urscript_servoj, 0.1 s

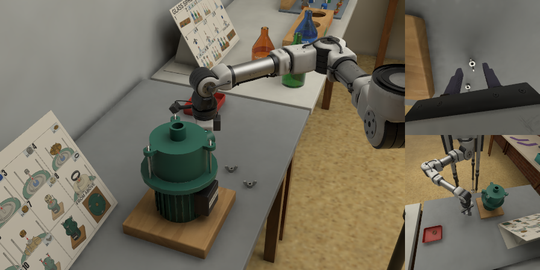R joints 64 89 -94 108 -93 86 23, 712 -81 53, 1 -1 -100, 38 -93 1, 46. Torso joints 591. Base. Camera 296 899 845, 33 -75 -57, -92 -39 -1
servoj([1.1105, 1.5504, -1.6472, 1.8921, -1.6266, 1.5074, 0.3978])
rq_move(149)
set_torso([0.591])
set_base([0.000, 0.000, 0.0000])

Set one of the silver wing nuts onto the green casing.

servoj([1.1073, 1.5331, -1.6729, 1.8868, -1.6504, 1.4893, 0.3990])
